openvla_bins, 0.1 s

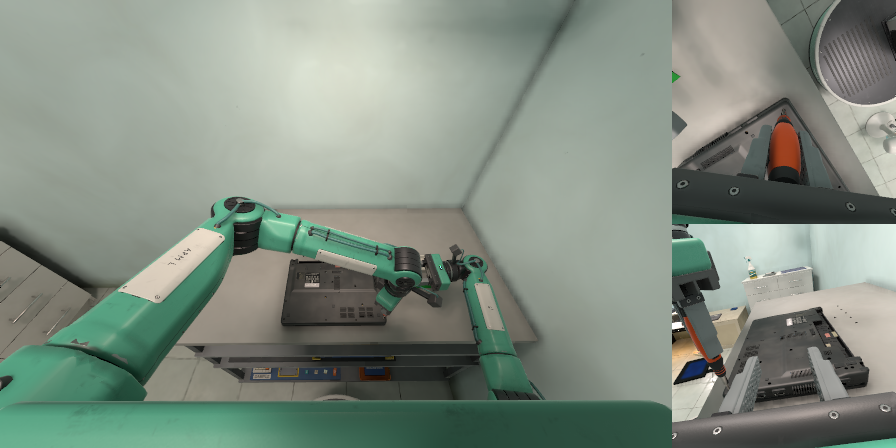R 227 163 732, -99 9 8, -1 -72 69, 50. L 154 241 654, 0 69 72, -68 53 -51, 26. Base. Head 0 46. Camera 759, 0 -69 -72

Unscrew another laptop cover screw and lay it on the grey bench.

128 128 128 128 128 128 116 128 127 127 128 112 111 0 128 128 128 128 128
